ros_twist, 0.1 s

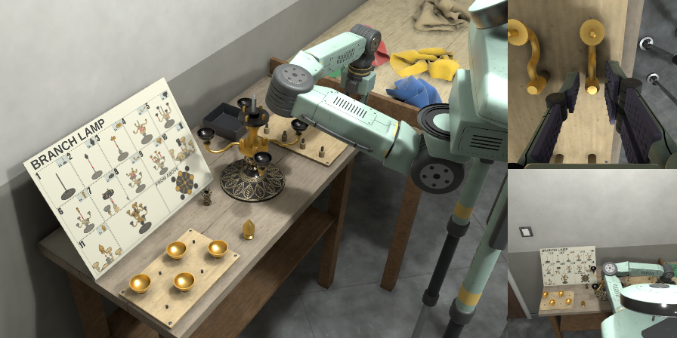R 431 -392 42, 0 0 -100, -93 37 0, 28. Base. Camera 405 1016 981, 17 -75 -64, -97 -24 2

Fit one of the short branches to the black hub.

twist: {linear: {x: -0.001, y: 0.000, z: -0.005}, angular: {x: 0.00, y: 0.00, z: 0.00}}
gripper: {position: 0.006}
cmd_vel: {linear: {x: 0.000, y: 0.000}, angular: {z: 0.00}}
